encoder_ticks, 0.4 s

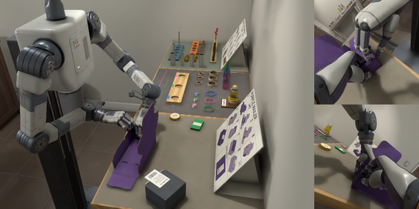R joints -17 6 -69 95 -92 -71 93, 279 69 895, 63 -1 -77, 77 -3 63, 11, tips 14 31 125, 21 63 126, 5 51 116, -11 50 111, -27 48 98. L joints 17 36 -54 105 65 -63 -58, 337 74 857, 1 1 -100, 19 98 1, 4, tips 16 -39 123, 21 -58 125, 4 -57 123, -12 -57 120, -27 -61 109. Torso joints 861. Base. Camera 674 -1061 1765, -19 83 -53, 98 20 -3
1849,2113,1261,3127,1000,1243,3106,11,14,31,125,21,63,126,5,51,116,-11,50,111,-27,48,98,2240,2463,1438,3240,2791,1330,1386,4,16,-39,123,21,-58,125,4,-57,123,-12,-57,120,-27,-61,109,861,0,0,2048

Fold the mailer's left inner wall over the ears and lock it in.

1855,2110,1268,3104,1012,1249,3115,0,16,37,123,21,60,125,5,53,119,-12,53,115,-30,49,102,2241,2462,1438,3235,2797,1330,1380,0,16,-54,117,20,-48,121,5,-51,120,-12,-58,121,-27,-60,109,860,0,0,2048
